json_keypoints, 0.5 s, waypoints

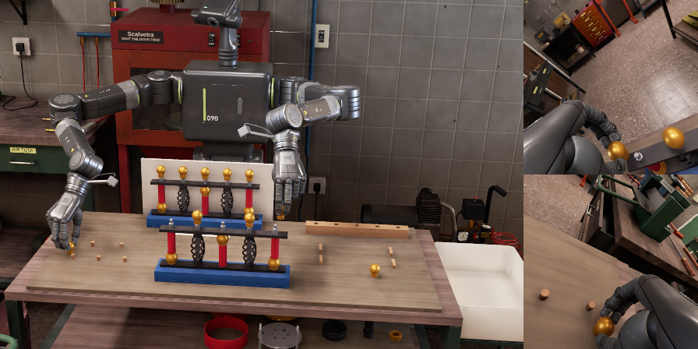R 590 -362 921, 5 -2 -100, 94 -34 5, 19, tips 15 27 124, 24 61 125, 6 61 125, -10 42 56, -22 42 51. L 678 211 1098, 4 1 -100, -98 -18 -5, 19, tips 16 -28 124, 24 -63 125, 7 -62 125, -10 -43 56, -22 -42 51. Base. Camera 2193 250 1755, -93 -6 -35, -7 100 3
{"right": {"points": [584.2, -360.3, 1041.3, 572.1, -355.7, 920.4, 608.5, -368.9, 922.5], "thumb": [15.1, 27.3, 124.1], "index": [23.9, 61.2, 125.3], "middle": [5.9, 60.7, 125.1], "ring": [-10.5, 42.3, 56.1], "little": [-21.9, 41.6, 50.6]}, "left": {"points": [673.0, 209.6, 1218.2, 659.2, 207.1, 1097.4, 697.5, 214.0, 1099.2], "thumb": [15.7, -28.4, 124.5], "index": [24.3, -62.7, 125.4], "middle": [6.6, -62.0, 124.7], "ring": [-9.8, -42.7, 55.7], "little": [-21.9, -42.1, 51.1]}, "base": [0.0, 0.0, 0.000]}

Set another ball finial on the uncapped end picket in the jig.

{"right": {"points": [584.1, -360.3, 1041.6, 579.2, -358.3, 921.1, 601.4, -366.4, 922.4], "thumb": [15.2, 39.3, 121.2], "index": [22.9, 54.2, 123.3], "middle": [5.6, 55.0, 122.6], "ring": [-10.7, 42.5, 55.9], "little": [-21.6, 41.6, 50.5]}, "left": {"points": [672.1, 198.7, 1202.5, 665.7, 197.5, 1082.1, 689.2, 201.7, 1083.2], "thumb": [17.3, -40.4, 121.4], "index": [23.0, -55.8, 123.5], "middle": [6.4, -57.2, 122.8], "ring": [-9.9, -42.9, 55.4], "little": [-21.6, -42.2, 51.2]}, "base": [0.1, 0.1, 0.000]}
